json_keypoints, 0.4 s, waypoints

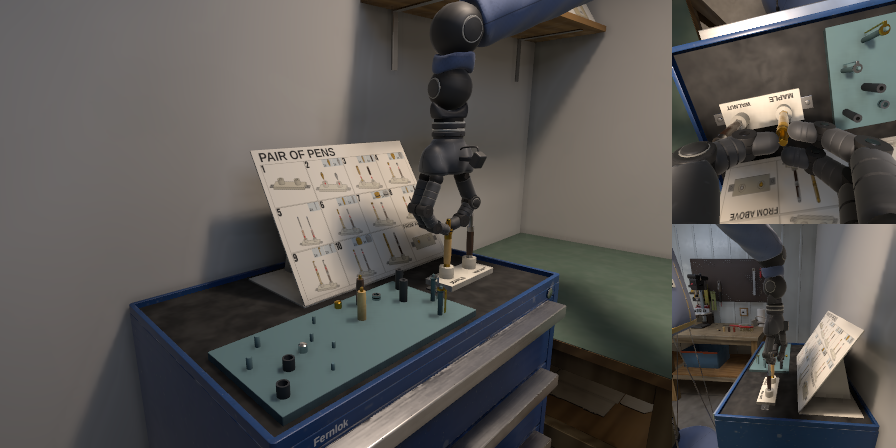R 649 -347 104, 0 0 -100, 41 91 0, 4, tips 0 -16 159, 15 13 160, -15 8 159. Base. Camera 304 400 312, 62 -75 -23, -77 -63 -2
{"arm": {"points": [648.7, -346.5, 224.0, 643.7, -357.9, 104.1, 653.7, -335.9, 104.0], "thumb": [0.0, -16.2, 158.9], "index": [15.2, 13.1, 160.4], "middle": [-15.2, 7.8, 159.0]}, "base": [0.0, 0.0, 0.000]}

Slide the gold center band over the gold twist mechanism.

{"arm": {"points": [648.1, -346.3, 223.3, 643.1, -357.9, 103.3, 653.2, -335.6, 103.3], "thumb": [0.0, -17.2, 158.9], "index": [15.2, 14.2, 160.5], "middle": [-15.2, 8.8, 159.0]}}
